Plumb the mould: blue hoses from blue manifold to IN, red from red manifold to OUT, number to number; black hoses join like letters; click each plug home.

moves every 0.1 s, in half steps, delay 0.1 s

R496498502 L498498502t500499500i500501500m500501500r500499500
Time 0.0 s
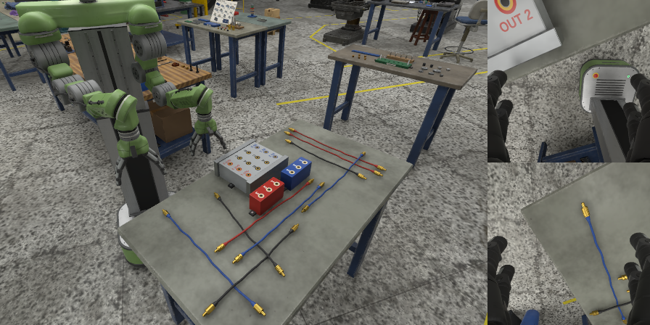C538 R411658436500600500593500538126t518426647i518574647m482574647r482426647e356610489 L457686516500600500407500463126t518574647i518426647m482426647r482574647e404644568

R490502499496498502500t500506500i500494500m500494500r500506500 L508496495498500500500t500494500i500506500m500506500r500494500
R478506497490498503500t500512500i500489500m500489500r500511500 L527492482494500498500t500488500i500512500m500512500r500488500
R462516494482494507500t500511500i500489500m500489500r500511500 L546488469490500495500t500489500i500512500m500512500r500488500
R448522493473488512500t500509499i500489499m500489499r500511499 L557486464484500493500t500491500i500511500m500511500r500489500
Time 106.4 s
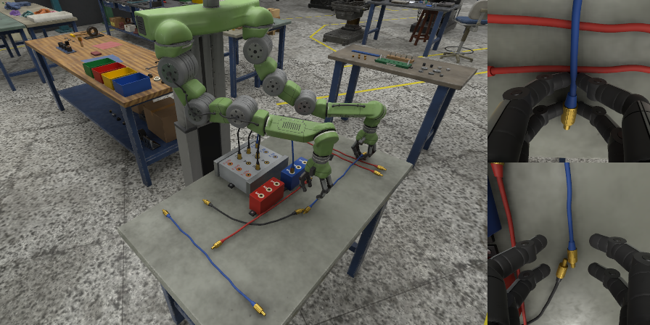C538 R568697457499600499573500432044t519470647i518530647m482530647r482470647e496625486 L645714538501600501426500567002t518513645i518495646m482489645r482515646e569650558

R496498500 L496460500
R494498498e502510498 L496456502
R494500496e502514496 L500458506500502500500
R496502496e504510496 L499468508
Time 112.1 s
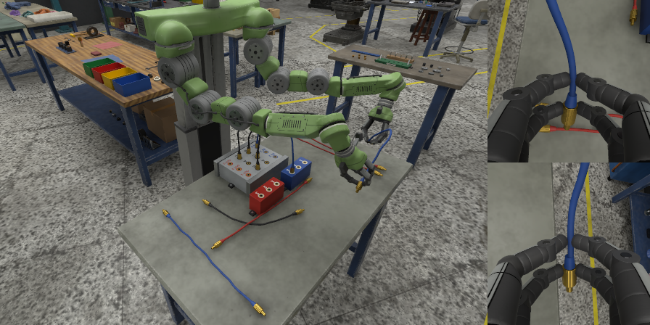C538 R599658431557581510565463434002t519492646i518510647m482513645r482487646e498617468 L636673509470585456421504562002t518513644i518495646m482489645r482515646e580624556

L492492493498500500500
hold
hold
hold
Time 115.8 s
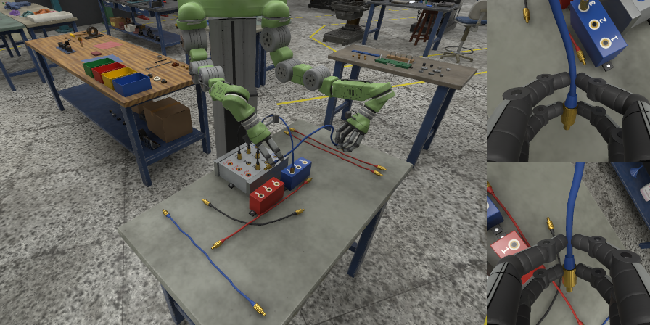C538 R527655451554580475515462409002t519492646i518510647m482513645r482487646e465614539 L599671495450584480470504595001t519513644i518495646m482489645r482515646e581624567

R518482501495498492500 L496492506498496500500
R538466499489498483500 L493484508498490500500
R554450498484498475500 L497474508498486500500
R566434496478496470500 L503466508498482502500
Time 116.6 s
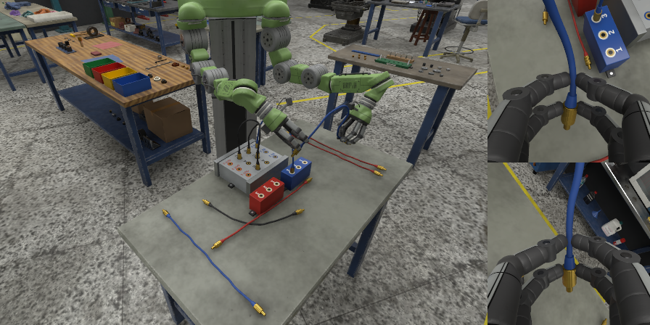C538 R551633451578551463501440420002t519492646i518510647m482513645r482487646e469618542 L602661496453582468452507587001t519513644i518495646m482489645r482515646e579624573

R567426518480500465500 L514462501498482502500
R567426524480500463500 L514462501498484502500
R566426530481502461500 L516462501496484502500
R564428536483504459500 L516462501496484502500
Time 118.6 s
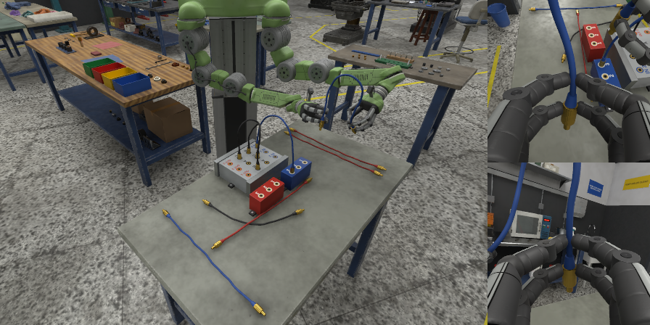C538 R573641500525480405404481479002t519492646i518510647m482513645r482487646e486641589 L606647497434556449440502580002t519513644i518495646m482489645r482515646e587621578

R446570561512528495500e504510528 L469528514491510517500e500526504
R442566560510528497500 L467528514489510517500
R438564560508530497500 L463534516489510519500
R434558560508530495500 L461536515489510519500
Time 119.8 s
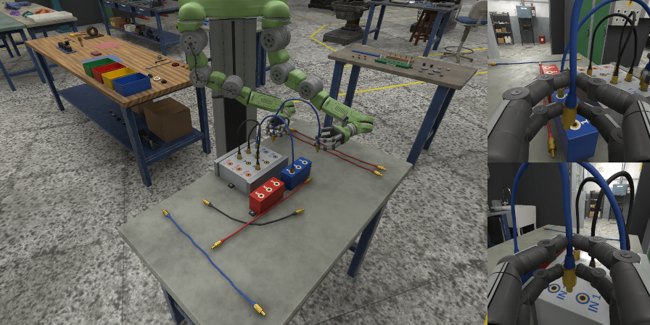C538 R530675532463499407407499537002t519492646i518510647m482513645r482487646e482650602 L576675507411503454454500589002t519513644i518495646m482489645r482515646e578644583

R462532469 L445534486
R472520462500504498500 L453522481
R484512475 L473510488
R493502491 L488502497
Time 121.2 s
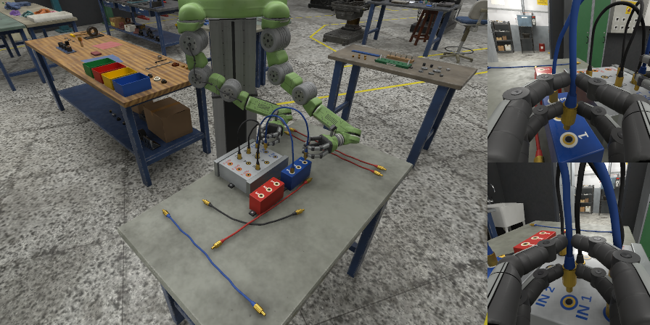C538 R524681525459500409409500541002t519492646i518510647m482513645r482487646e480652599 L567681504411500454454500589002t519513644i518495646m482489645r482515646e572649583

hold
hold
R502506506504500502500 L500504502510500501500
R503514510506500502500 L504510502518500501500
R503516508504500502500 L504512502516498501500
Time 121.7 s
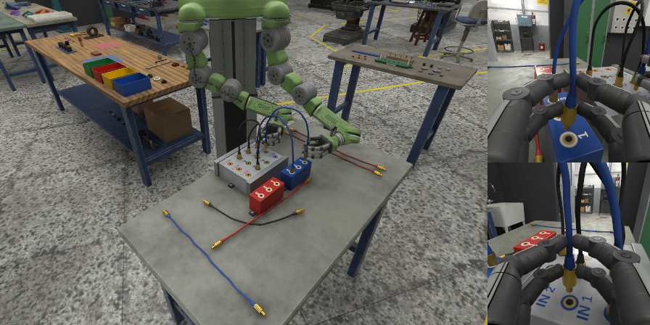C538 R525681525459501409409499541002t519492646i518510647m482513645r482487646e481652599 L567681504411501454454497589002t519513644i518495646m482489645r482515646e573649583

R500512504 L500512504
R498512502 L498514504
R498516502 L496514502
R498516502 L496514502
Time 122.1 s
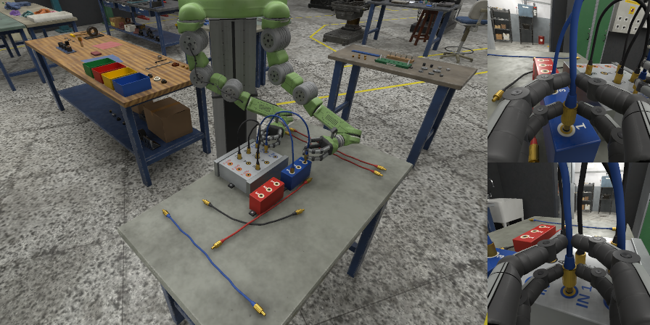C538 R525684526458502409409497541002t519492646i518510647m482513645r482487646e482652599 L568684504412504453453491588002t519513644i518495646m482489645r482515646e573649582

R496516502 L496514502
Lm500552450
L498514502
hold
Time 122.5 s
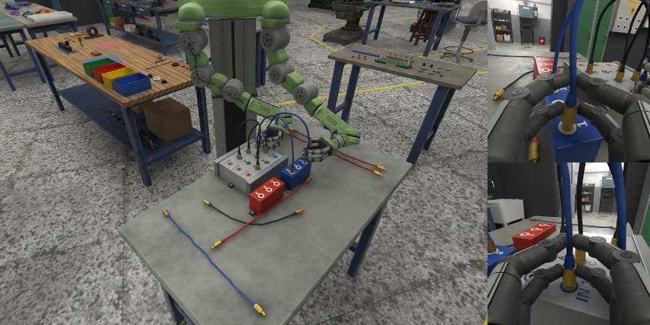C538 R525686526459501409409498541002t519492646i518510647m482513645r482487646e483653598 L568685504412503453453492588002t519513644i518495646m482489644r482515646e574649581

hold
L496514504
R498508500 L496516504
R498518498504502500500 L496524502
R496528496 L496536500502502496500
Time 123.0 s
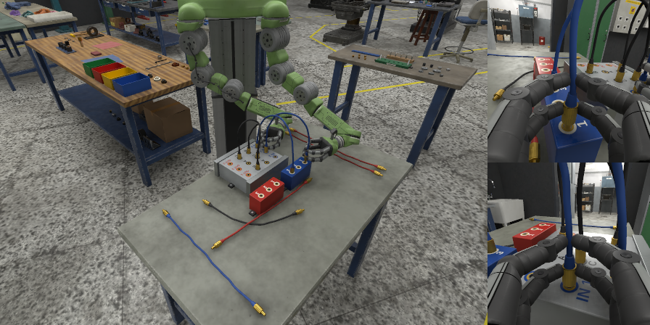C538 R525686526459501409409498541002t519492646i518510647m482513645r482488646e484653598 L568685504412503453453491588002t519513644i518495646m482489644r482515646e574649581

R496536494506500498500 L496544502504502496500
R496540494508500499500 L494552502506502496500r500442445
R497536492 L494550500m500550452
Rr500554447 Lm500549453
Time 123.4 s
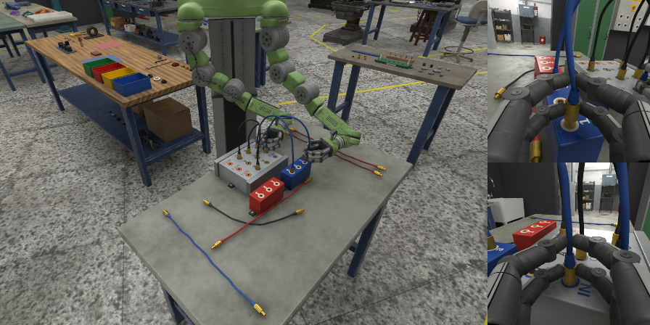C538 R525688526459502409409499541002t519492646i518510647m482513645r482488645e485653598 L568686503412504453453493588002t519513644i518495646m482492643r482518646e576649579

R505506488502500500500t500544463i500444441m500447450r500552450 L505508488502500500500
Rt500545462i500443440m500447449r500552449
L505512490
Lm500546454
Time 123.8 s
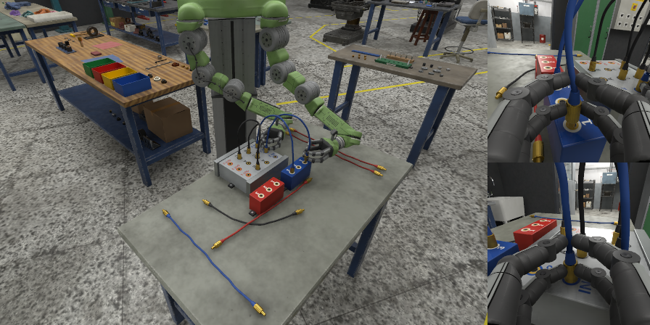C538 R526688526459503409409499541002t519492646i518510647m482514645r482492644e485653598 L569686502412505453453492588002t519513644i518495646m482494642r482520647e576649579

Lm500544457r500437442
hold
L498512502
L498504502
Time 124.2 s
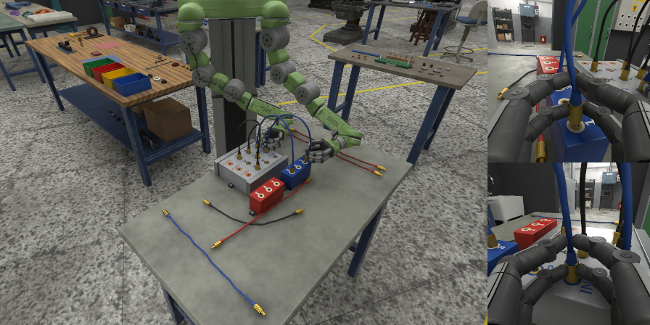C538 R526688526459504409409499541002t519492646i518510647m482514645r482492644e485653598 L569686501412505453452492588002t519513644i518495646m482496641r482521647e576649579

L496496504e489508511
L496490506m500545458r500438443e485514517
L493484508e483516519
L493484508
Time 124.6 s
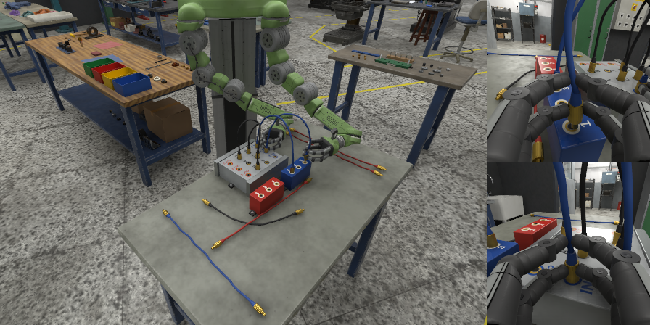C538 R527688526459504409409498541002t519492646i518510647m482515645r482492644e485653598 L569684503412505453453492588002t519513644i518495646m482496641r482521647e574650581

L496486506
L498494502
hold
hold
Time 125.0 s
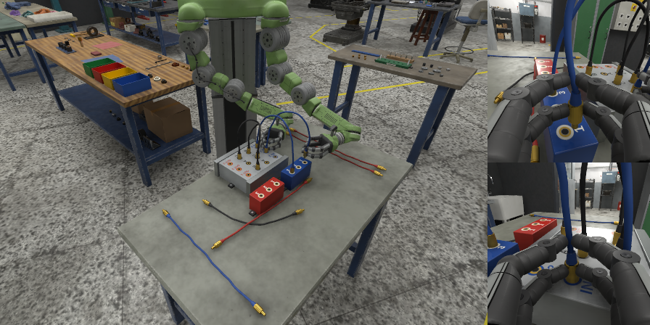C538 R526688526459504409409499541002t519492646i518510647m482515645r482492644e485652598 L568682504412505453453492588001t519513644i518495646m482496641r482521647e572651584

hold
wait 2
L500504494
L501506492
hold
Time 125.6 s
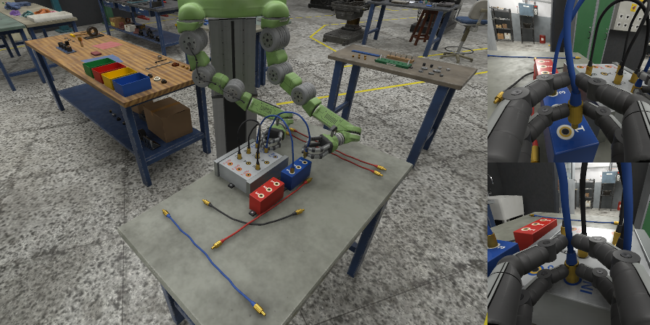C538 R526688526459504409409499541002t519492646i518510647m482514645r482492644e485652598 L568682504412505453453492588001t519513644i518495646m482496641r482521647e572651583

hold
hold
R499506492 L500504494488500497500
R499504492 L503508490480500495500
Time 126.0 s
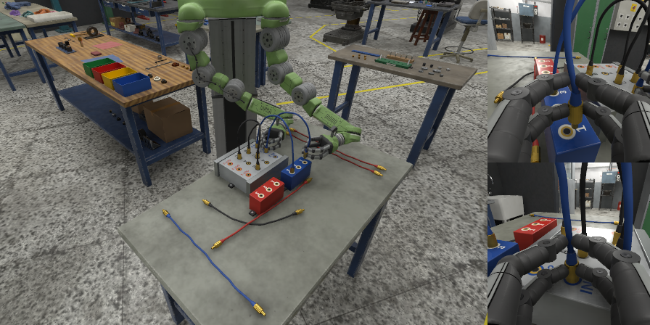C538 R526688526459504409409498541002t519492646i518510647m482514645r482492644e485652598 L568683504412505453453493588001t519513644i518495646m482496641r482521647e572651583

L503512490484500495500
R499502492 L500512494
L498514498
L498516500
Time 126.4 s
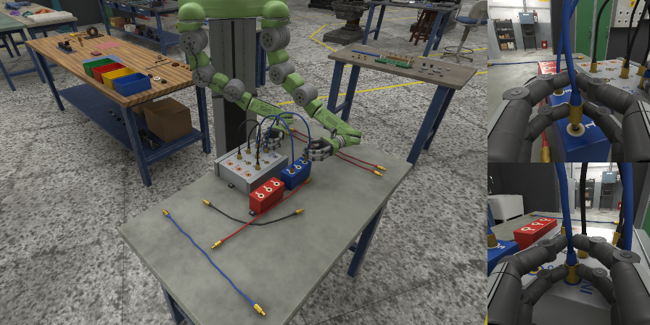C538 R527688526459504409409498541002t519492646i518510647m482514645r482492644e485652598 L569685502412503453453502588001t519513644i518495646m482496641r482521647e574652581

L498518500
L498518498
hold
hold
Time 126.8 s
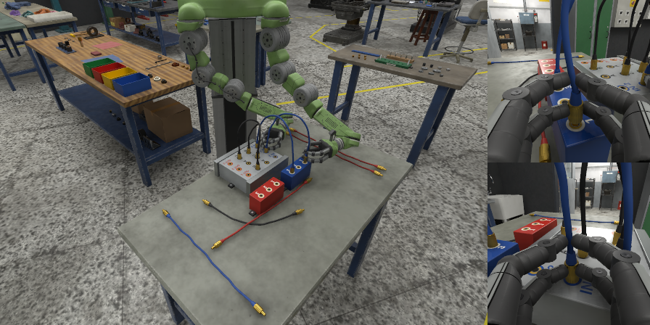C538 R526688526459504409409498541002t519492646i518510647m482514645r482492644e485652598 L568688502412502453453502588001t519513644i518495646m482496641r482521647e575652580

hold
R499502492 L500514498
L500524496502500496500
L500532498
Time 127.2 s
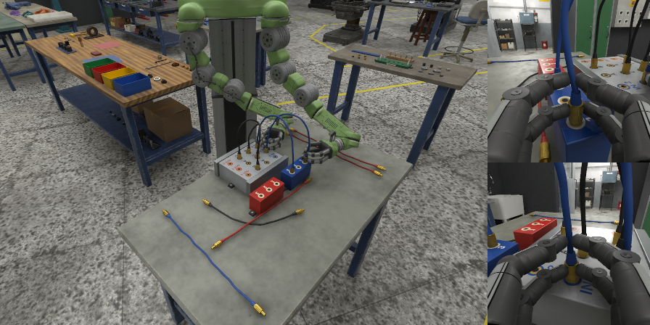C538 R526688526459504409409498541002t519492646i518510647m482514645r482492644e485652598 L568688502412502452452502588001t519513644i518495646m482496641r482522647e575652580

R501504492 L500538498502500494500m500543458r500436442
L500532498
L500532498m500542459
hold
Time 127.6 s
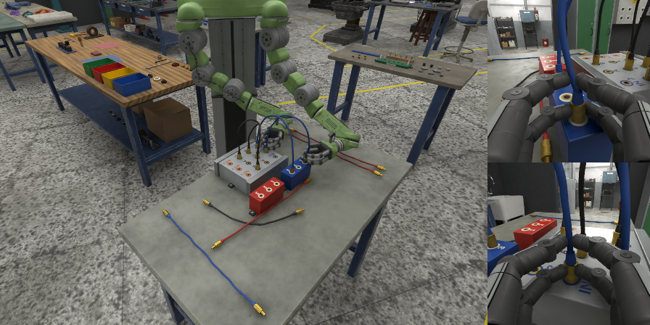C538 R526688526459504409409499541002t519492646i518510647m482513645r482491645e485652598 L568689501412504452452503588002t519513644i518495646m482498640r482524647e576651579

R501504490500500502500 L500528500
R501502490 L500516504502502500500m500541460
R501498490 L502502506500502502500
L502498506500500502500r500435442
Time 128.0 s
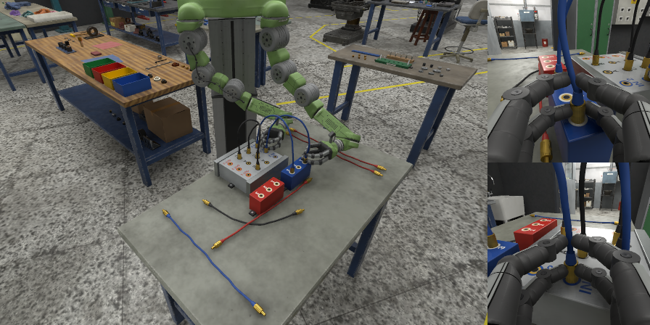C538 R526688526459504409409499541002t519492646i518510647m482514645r482492644e485653598 L568689502412504452452502588002t519513644i518495646m482498640r482523647e576651579

L500494504500500502500m500542459
R498496494 L500494504
hold
hold
